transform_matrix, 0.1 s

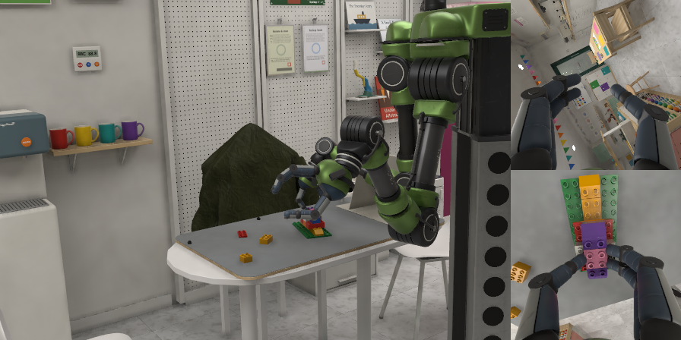R 373 -382 829, -3 -2 -100, -97 -26 3, 26, tips 0 -22 144, 12 22 146, -12 21 146. L 491 550 1112, 91 28 -29, -39 38 -84, 43, tips 0 30 145, 12 -29 146, -12 -29 146. Base. Camera 512 1730 1422, 3 -98 -20, -100 -2 -4
right matrix: 0.257 -0.966 -0.026 0.373 -0.966 -0.256 -0.025 -0.382 0.018 0.031 -0.999 0.829; gripper: 0.026; thumb: 0.000 -0.022 0.144; index: 0.012 0.022 0.146; middle: -0.012 0.021 0.146
left matrix: 0.124 -0.387 0.914 0.491 -0.880 0.382 0.281 0.550 -0.458 -0.839 -0.293 1.112; gripper: 0.043; thumb: 0.000 0.030 0.145; index: 0.012 -0.029 0.146; middle: -0.012 -0.029 0.146
base: 0.000 0.000 0.000

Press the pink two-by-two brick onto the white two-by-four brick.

right matrix: 0.257 -0.966 -0.026 0.373 -0.966 -0.256 -0.025 -0.382 0.017 0.032 -0.999 0.830; gripper: 0.027; thumb: 0.000 -0.023 0.144; index: 0.012 0.023 0.146; middle: -0.012 0.023 0.146
left matrix: 0.123 -0.387 0.914 0.491 -0.881 0.382 0.281 0.550 -0.457 -0.839 -0.294 1.112; thumb: 0.000 0.030 0.146; index: 0.012 -0.030 0.146; middle: -0.012 -0.030 0.146
